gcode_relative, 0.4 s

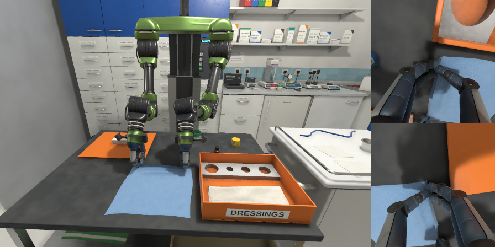R 638 -162 895, -1 0 -100, -100 7 1, 0, tips 0 -13 143, 12 -3 144, -12 -3 144. L 640 32 895, -1 0 -100, 100 6 -1, 0, tips 0 13 142, 12 3 144, -12 3 144. Base. Camera 1205 47 1318, -92 -2 -39, -3 100 1

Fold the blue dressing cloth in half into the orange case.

T1 G91 G1 X9.3 Y0.0 Z23.6 A0.1 B-0.5 C-1.1 S0.0
T2 G91 G1 X9.2 Y-0.9 Z23.7 A0.0 B-0.9 C1.1 S0.0
